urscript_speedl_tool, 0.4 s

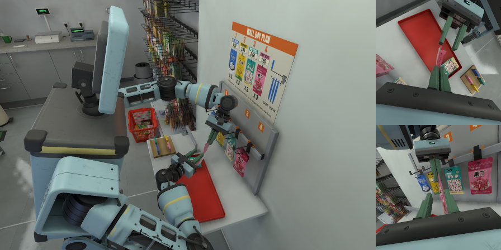R 45 661 671, 68 -1 73, 73 9 -68, 30. L 106 638 729, -38 89 -26, -83 -20 53, 2. Base. Camera 1674, 0 59 80, 100 0 0

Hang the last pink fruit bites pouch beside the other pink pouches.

speedl(in_tool([0.015, 0.049, -0.079, 0.34, 0.09, -0.11]), a=5) # right
rq_move(185) # right
speedl(in_tool([0.031, -0.060, 0.001, 0.24, -0.10, -0.74]), a=5) # left
rq_move(249) # left
set_base([0.000, 0.000, 0.000])
